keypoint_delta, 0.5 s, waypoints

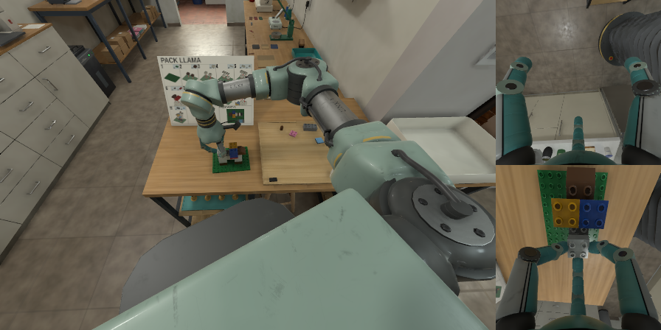R -115 504 407, 7 100 3, -37 6 -93, 23, tips 0 -25 146, 20 12 146, -10 5 142. L -519 271 -35, 0 100 0, 89 0 45, 142, tips 0 82 147, 71 -41 147, -71 -41 147. Base. Head -27 56. Camera 1437, 0 83 56, 100 0 0

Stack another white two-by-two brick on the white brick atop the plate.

R500513500495501485506499514t501518492i484481489m505499497 L500500500500500500500500500 B500500500
